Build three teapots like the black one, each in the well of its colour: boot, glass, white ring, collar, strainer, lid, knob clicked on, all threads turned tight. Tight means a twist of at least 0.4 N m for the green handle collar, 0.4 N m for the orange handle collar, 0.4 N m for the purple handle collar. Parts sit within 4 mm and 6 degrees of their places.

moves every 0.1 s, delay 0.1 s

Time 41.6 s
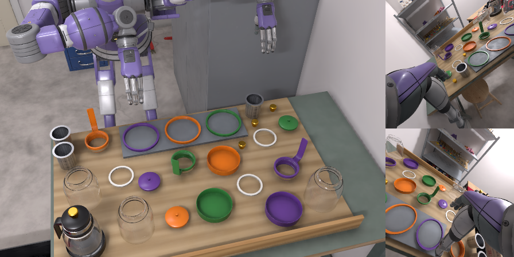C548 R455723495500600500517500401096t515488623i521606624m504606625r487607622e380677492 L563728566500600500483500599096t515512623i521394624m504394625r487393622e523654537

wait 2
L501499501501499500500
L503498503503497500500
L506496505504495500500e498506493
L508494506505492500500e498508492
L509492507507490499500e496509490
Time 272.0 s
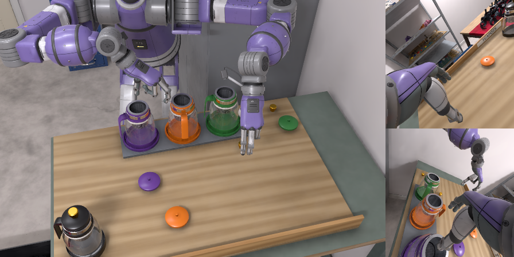C548 R464723487502600499595498470085t515497624i524597626m506597626r490540566e368683495 L540731450500600500506500600086t515504624i524402625m506402625r490460566e571684540

R451497482500510501500 L528515532500530500500
R451498482501511501500 L527515531500530500500
R451498482501512501500 L527515531500530500500
R452498482500511501500e469500529 L526515531501529500500
R451498482500511501500e472498530 L527515531501530499500
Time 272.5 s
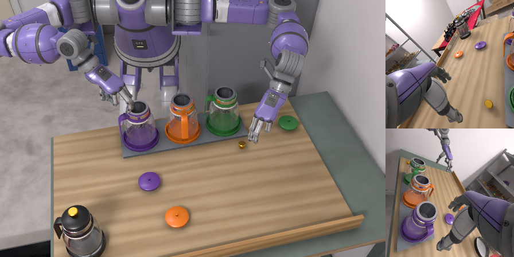C548 R440722478501600499588499453085t515497624i524597626m506597626r490540566e347686509 L553738465499600499553501585086t515504624i524402625m506402625r490460566e574694558

R452497482501512500500 L526515530500530499500
R451498482501512500500 L527516532500530500500
R451498482500511501500 L528516533501530500500
R451497482500511501500 L529517534501530499500
R452497482500511501500 L530518535501529499500
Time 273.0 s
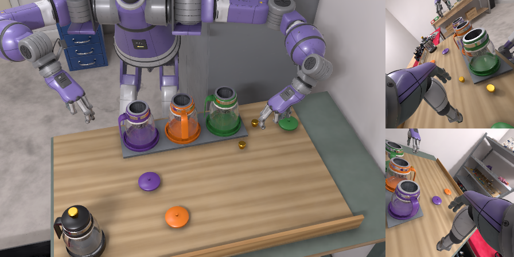C548 R410721467501600500575499434085t515497624i524597626m506597626r490540566e334687525 L570748485499600499592501538086t515504624i524402625m506402625r490460566e574695561

R452498482500510501500 L531518536501529499500
R452498482500510500500 L530520535501527499500
R451498482500510500500e493498515 L529522533501525499500
R454498483501508501500 L520523523501518499500
R456497483500507501500 L512523514501511499500
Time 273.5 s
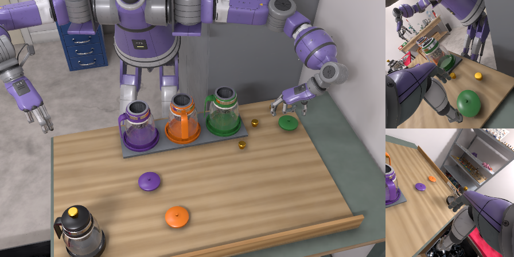C548 R383720457500600500561500421085t515497624i524597626m506597626r490540566e328688535 L585758503499600500600501491086t515504624i524402625m506402625r490460566e574695558

R465498487500506500500 L505514505501505498500
R473499491500504500500
R486500495 L500500500
R496500498 L500500500500500500500
hold
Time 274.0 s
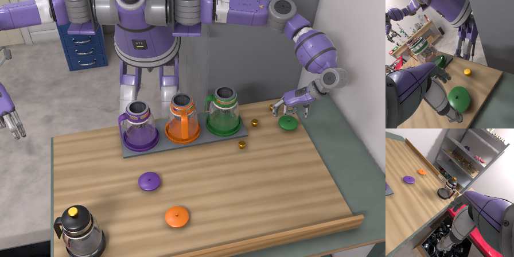C548 R369719452500600501555500416085t515497624i524597626m506597626r490540566e327688537 L587763506500600500599500484086t515504624i524402625m506402625r490460566e574695556

hold
hold
L500512500
L500524500
L500525500
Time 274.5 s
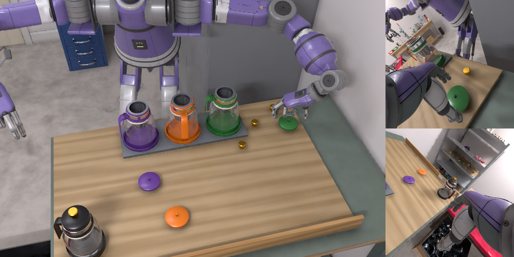C548 R369719452500600500555500416085t515497624i524597626m506597626r490540566e327688537 L587767506500600500599500484086t515504624i524402625m506402625r490460566e574695555

R500500500 L500519500
L500511500
hold
R500500500500501500500
hold
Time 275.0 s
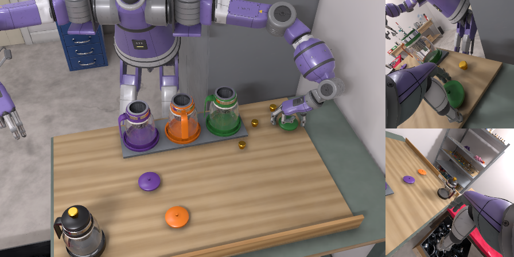C548 R369719452500600501555500416085t515497624i524597626m506597626r490540566e327688537 L587774506500600500599500484086t515504624i524402625m506402625r490460566e574695550

hold
Lt500497500i500503500m500503500
Lt500494500i500505500m500505500
Li500505500m500505500
Lt500495500i500505500m500505500
Lt500495500i500505500m500505500
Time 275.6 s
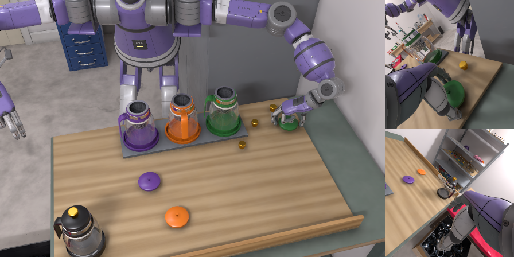C548 R369719452500600501554500416085t515497624i524597626m506597626r490540566e327688537 L587774506500600500599500484076t515498624i524408625m506407625r490460566e574695551

Lt500495500i500505500m500505500
Lt500495500i500505500m500505500
Lt501500500i499500500m500501500
Lt500495500i499502500m500501500
Lt500490500i499504500m500503499r500499498
L500498500i500504500r500500497
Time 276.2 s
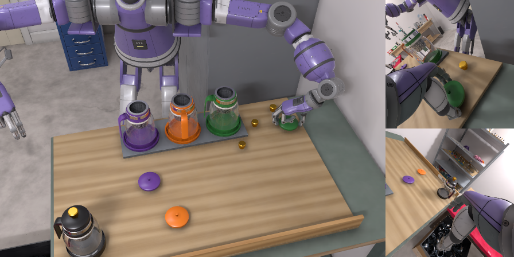C548 R369719452500600501554500416085t515497624i524597626m506597626r490540566e327688537 L587774506500600500599500484069t515495624i524412625m506412625r490460566e574695551

L500489500t500490500i500505500m500505499r500500497
L499477500m500505500r500500497
L493465500500499500500r500500497
L485457500500497500500r500500497
L476455500500495500500e502500529
